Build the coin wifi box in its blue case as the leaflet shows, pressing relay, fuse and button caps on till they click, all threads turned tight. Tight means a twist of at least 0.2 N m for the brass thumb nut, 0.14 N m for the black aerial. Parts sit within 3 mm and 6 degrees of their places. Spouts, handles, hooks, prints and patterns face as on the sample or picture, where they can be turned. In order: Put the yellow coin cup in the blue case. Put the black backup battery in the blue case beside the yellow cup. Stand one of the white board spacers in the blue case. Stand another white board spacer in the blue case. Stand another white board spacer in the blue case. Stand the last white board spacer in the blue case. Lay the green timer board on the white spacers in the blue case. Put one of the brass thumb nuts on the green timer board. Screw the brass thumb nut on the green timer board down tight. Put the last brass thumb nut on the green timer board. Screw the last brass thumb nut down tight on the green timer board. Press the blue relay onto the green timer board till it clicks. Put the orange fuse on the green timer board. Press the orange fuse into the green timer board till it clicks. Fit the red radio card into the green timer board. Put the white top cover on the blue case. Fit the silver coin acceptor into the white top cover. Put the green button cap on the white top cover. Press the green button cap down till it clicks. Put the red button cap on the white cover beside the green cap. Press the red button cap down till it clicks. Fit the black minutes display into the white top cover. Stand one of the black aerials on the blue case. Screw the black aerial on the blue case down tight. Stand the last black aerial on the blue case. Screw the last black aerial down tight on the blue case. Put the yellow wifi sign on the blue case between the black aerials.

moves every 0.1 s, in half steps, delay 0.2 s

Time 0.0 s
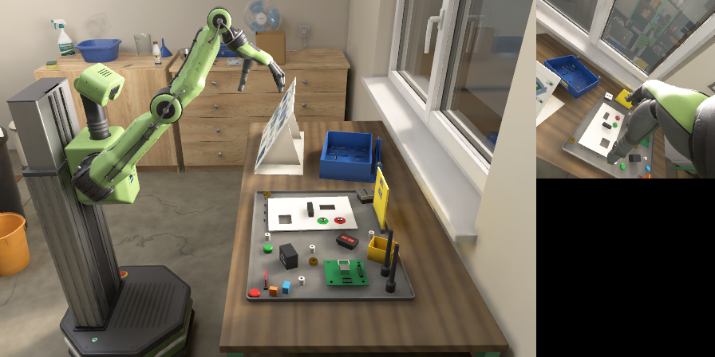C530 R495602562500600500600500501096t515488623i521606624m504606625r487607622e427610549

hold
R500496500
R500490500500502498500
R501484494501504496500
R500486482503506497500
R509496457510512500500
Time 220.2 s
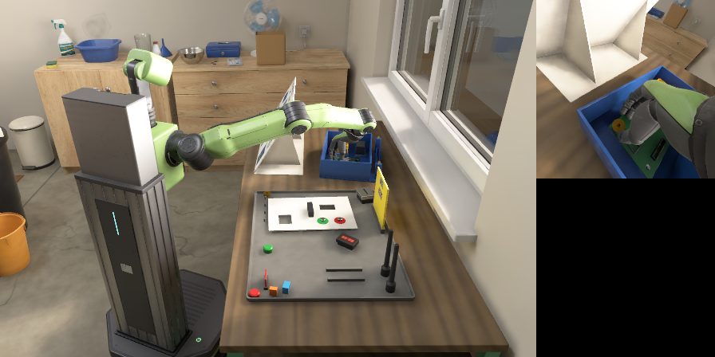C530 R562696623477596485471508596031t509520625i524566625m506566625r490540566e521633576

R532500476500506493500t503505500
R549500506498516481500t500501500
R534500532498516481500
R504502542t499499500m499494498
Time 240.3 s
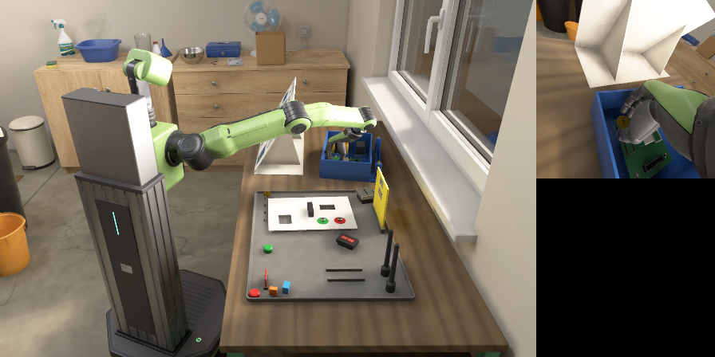C530 R563696620494599487438506578031t514523625i524570625m506570625r490540565e521633579

Rt500506500i500495500m500494500
R500500500t500500499i500495500m500495500
R500500500500502500500i500495500m500495500
R500500500501510502500t500499500i500495500m500499500
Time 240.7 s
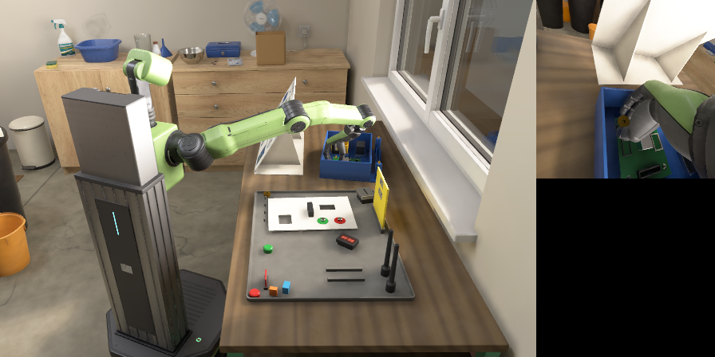C530 R562697620498599485427509568023t515527625i524566625m506565625r490540566e521635584

R502498499502520503500t500501500i500499500m500499499
R503498498504528505500t501514497i499496498m500494497r500500499
R503498498505530506500t503524493i498490496m499488495r500500497
R502500499505530506500t503521493i498489496
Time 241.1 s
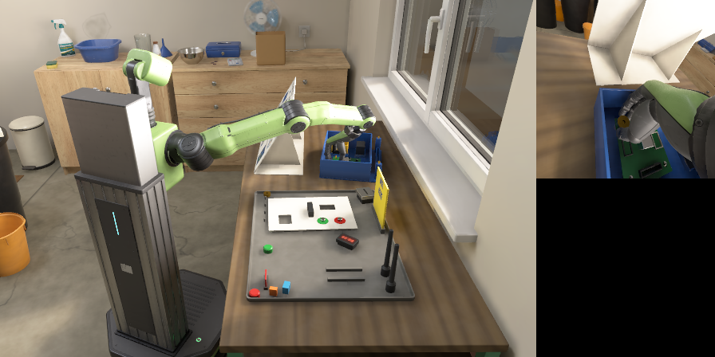C530 R562697620496599485432508573021t515526624i524562626m506563626r490540566e521634582

R502498499503528508500t503520494m499487495r500500497
R503498500503528508500t504523492i498488496m500486494r500500497
R504500499504528509500t505525491i498487495m500484493
R504500499503530510500t506529489i497486495m499482492r500500497
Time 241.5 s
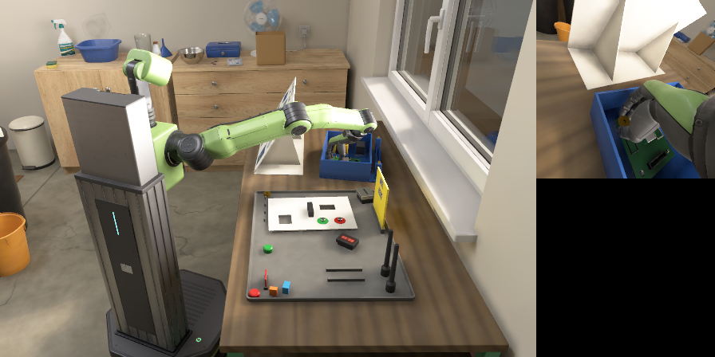C530 R563697620488599490448503585017t513530624i524561625m506563626r490541563e522633575

R504500499501530512500t507528489m499482491
R504500499501528512500m499481491r500501497
R504502499501528512500
R504502499502528513500
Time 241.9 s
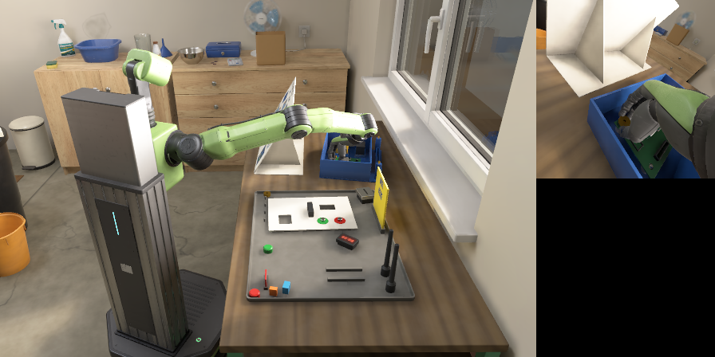C530 R563697620479598495467498594016t511531623i524560625m506563626r490541559e522634570

R506502498501524512500t510527490r500501498
R504502499500516507500
Rt512526490i497485494r500501499
hold
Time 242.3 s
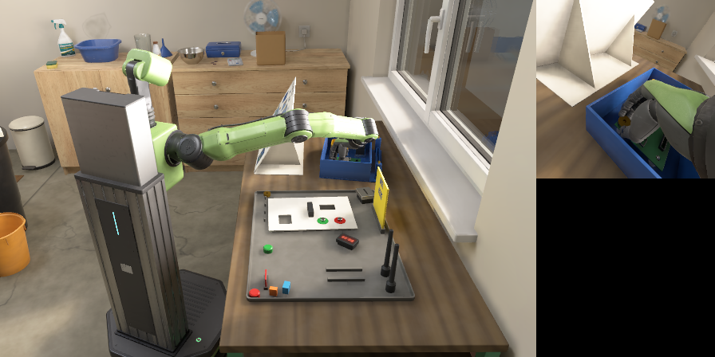C530 R563697619470595500484495599015t510532623i524561625m506563626r490542557e522635565

hold
R503502500500498497500t507514496i498492497m499490496
R501502502499492496500t499500500i499500500m500500501
R501500502500490493500t500498500i499502500m500502500
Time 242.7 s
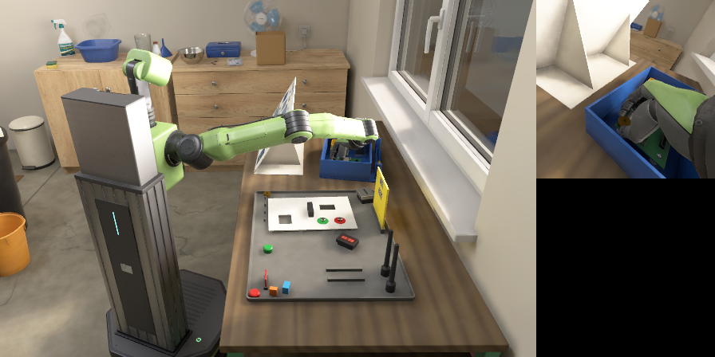C530 R563697620469595501487494599015t510531623i525560625m506563626r490543556e522635565

R501500502500488493500t500497500i499503500m500503500
R501498502500482490500t500497500i500503500m500504500
R498496501498474487500t501494500i500507499m500506499r500499502
R497494502498470487500t503496500i499507499r500499505
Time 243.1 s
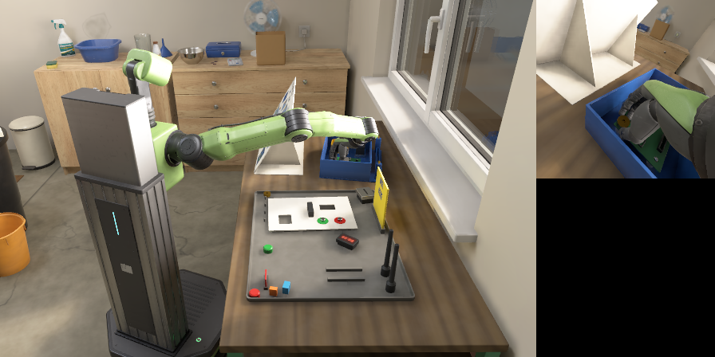C530 R563697620474596499478495598021t510528623i524564626m506565626r490543556e522635566

R495496504498466487500t504498501i499505500m500502499r500499505
R495498504498464487500t504500501i500501500r500499506
R497498502496464488500i500499500r500499505
R497500502494464489500r500499504
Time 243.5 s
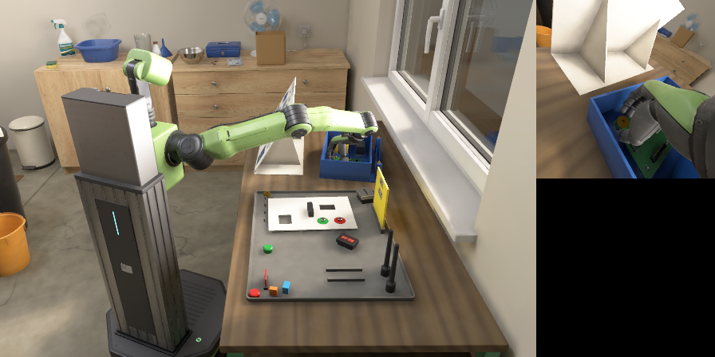C530 R563696620485599493457500590032t513524624i524571625m506570625r490541561e522633572

R497504502496464491500
R497506502495466494500r500500501
R496504501495470494500t500504500i500497500m500496500r500500501
R498502501498482497500t500505500i500496500m500495500
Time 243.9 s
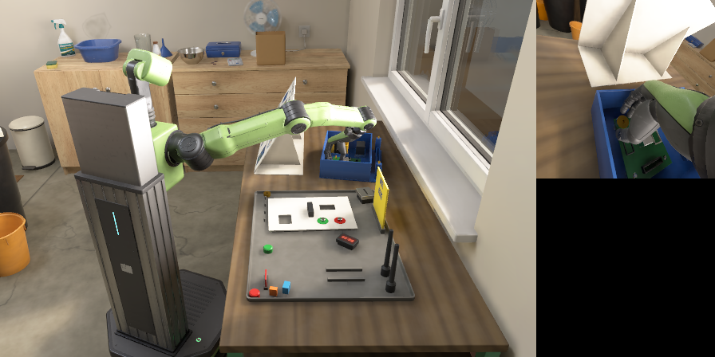C530 R563696620495599487435507576031t515524624i524570625m506570625r490540565e521633579

R498500501499494498500i500496500m500495500
Rt500499500i500496500m500495500
Ri500496500m500495500
R500500500501510502500i500496500m500495500
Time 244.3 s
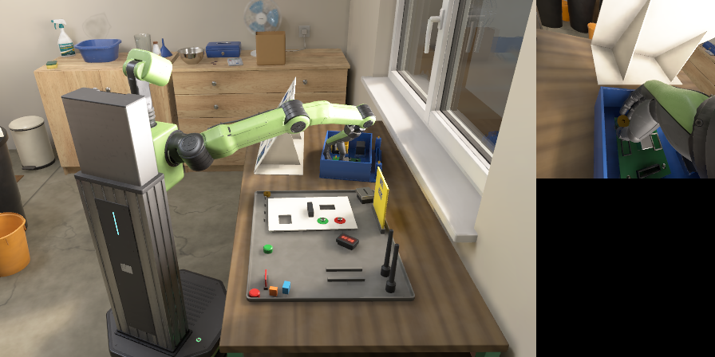C530 R563697620499599485427509568023t515527624i524566625m506565625r490540566e521635584

R502498499502520503500i500496500m500495500
R502498496504526505500i500496500m500499500
R503498498505528506500t501507499i499498499m500497498
R503500498505530506500t502519495i498493497m500491495r500500497
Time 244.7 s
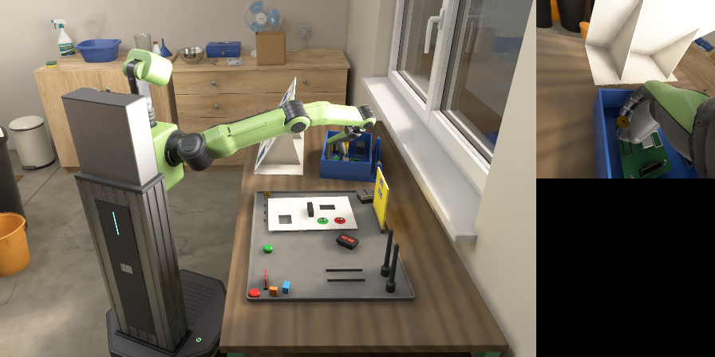C530 R563697620496599486434508574021t514525624i524562625m506561626r490540566e521634582

R503500498503530508500t503529490i498488495m499485493
R503500498504530509500t503522493i498490497m499488495r500500497
R503500498503530510500t503522492i498489496m499486493r500500497
R503500498503528510500t504525491i498488496m500485493r500500497
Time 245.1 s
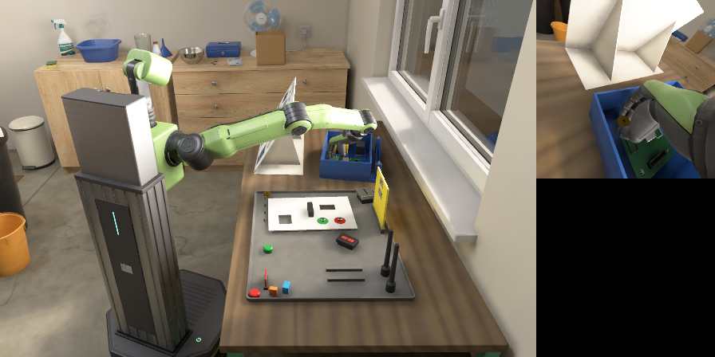C530 R563697620488599490450502587017t514529624i524561625m506562626r490540563e522633576

R504500499503528510500t505527490i497486495m500483492r500500497
R503500498501528512500t506526490i497485494r500500497
R503500498502528513500t507526490
R504502499501526514500r500501497
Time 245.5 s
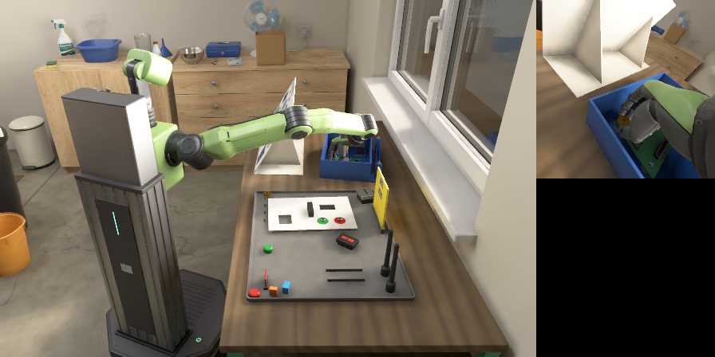C530 R563697620479598496469497595015t512531623i524561625m506562625r490540560e522634570

R504502499501524512500
R503502500500516507500t510525491
Rr500501499
hold
